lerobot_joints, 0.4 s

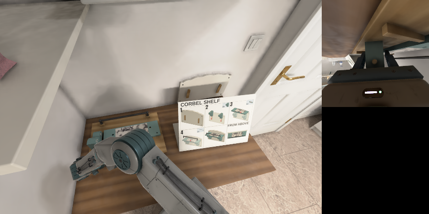R joints -95 71 31 79 -78 92 -27, 5 552 40, 83 4 -55, -6 100 -1, 56. Torso joints 534. Base. Head 50 50. Camera -27 209 760, 41 49 -77, 76 -65 0
{"j1.pos": -94.8, "j2.pos": 70.5, "j3.pos": 31.3, "j4.pos": 79.4, "j5.pos": -78.0, "j6.pos": 92.2, "j7.pos": -26.6, "grip.pos": 51, "t1.pos": 534.0, "forward.pos": 0.0, "left.pos": 0.0, "turn_left.pos": 0.0, "pan.pos": 49.7, "tilt.pos": 50.4}

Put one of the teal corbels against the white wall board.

{"j1.pos": -99.2, "j2.pos": 73.9, "j3.pos": 27.2, "j4.pos": 75.2, "j5.pos": -79.4, "j6.pos": 98.1, "j7.pos": -26.6, "grip.pos": 14, "t1.pos": 534.0, "forward.pos": 0.1, "left.pos": 0.0, "turn_left.pos": 0.0, "pan.pos": 49.7, "tilt.pos": 50.4}
